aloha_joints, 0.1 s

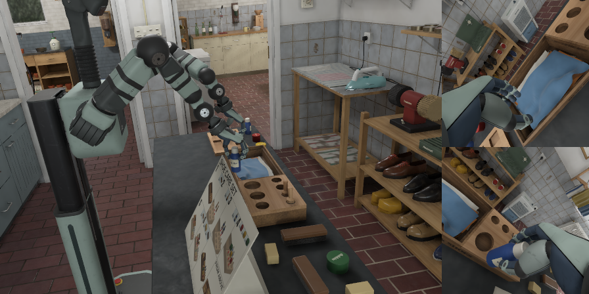R joints 138 7 32 115 39 9 16, 519 -126 200, -1 0 -100, 99 -17 -1, 29, tips 13 18 104, 18 59 105, 3 59 105, -10 53 102. L joints 120 21 50 94 51 -2 -20, 556 131 181, -21 1 -98, -98 4 21, 36, tips 13 -15 105, 18 -63 105, 4 -64 105, -11 -64 102. Torso joints 769. Base. Camera 351 -1276 728, 9 92 -39, 99 -14 -8
[2.093, 0.373, 0.876, 1.640, 0.889, -0.041, -0.354, 0.45, 0.013, -0.015, 0.105, 0.018, -0.063, 0.105, 0.004, -0.064, 0.105, -0.011, -0.064, 0.102, 2.407, 0.123, 0.554, 2.011, 0.680, 0.161, 0.271, 0.36, 0.013, 0.018, 0.104, 0.018, 0.059, 0.105, 0.003, 0.059, 0.105, -0.010, 0.053, 0.102, 0.769, 0.000, 0.000, 0.000]

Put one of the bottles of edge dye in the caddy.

[2.097, 0.376, 0.877, 1.647, 0.891, -0.038, -0.351, 0.45, 0.013, -0.015, 0.105, 0.018, -0.063, 0.105, 0.004, -0.064, 0.105, -0.011, -0.064, 0.102, 2.411, 0.123, 0.556, 2.017, 0.682, 0.162, 0.274, 0.18, 0.014, 0.034, 0.100, 0.018, 0.050, 0.103, 0.004, 0.053, 0.103, -0.011, 0.053, 0.102, 0.769, 0.044, -0.002, -0.012]
